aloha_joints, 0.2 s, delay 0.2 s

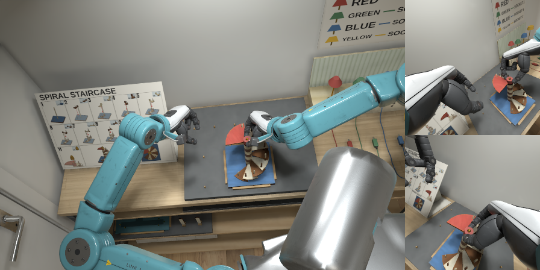R joints 114 15 -104 113 56 -65 125, 482 66 1001, 2 43 -90, 99 -10 -3, 7, tips 16 30 124, 16 60 125, 6 45 63. L joints 97 63 -71 109 97 -66 28, 502 208 1079, -14 -31 -94, -91 43 0, 16, tips 15 -25 124, 15 -69 125, 6 -44 74. Torso joints 271. Base. Camera -28 191 1953, 51 0 -86, -24 -96 -14
[1.699, 1.101, -1.239, 1.898, 1.697, -1.145, 0.481, 0.17, 0.015, -0.025, 0.124, 0.015, -0.069, 0.125, 0.006, -0.044, 0.074, 1.993, 0.266, -1.823, 1.970, 0.970, -1.138, 2.179, 0.08, 0.016, 0.030, 0.124, 0.016, 0.060, 0.125, 0.006, 0.045, 0.063, 0.271, 0.000, 0.000, 0.000]

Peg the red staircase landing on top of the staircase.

[1.700, 1.102, -1.239, 1.898, 1.698, -1.145, 0.481, 0.17, 0.015, -0.026, 0.125, 0.015, -0.069, 0.125, 0.006, -0.044, 0.074, 1.980, 0.283, -1.845, 1.968, 0.949, -1.074, 2.129, 0.00, 0.016, 0.043, 0.120, 0.018, 0.047, 0.120, 0.006, 0.045, 0.064, 0.271, 0.000, 0.000, 0.000]
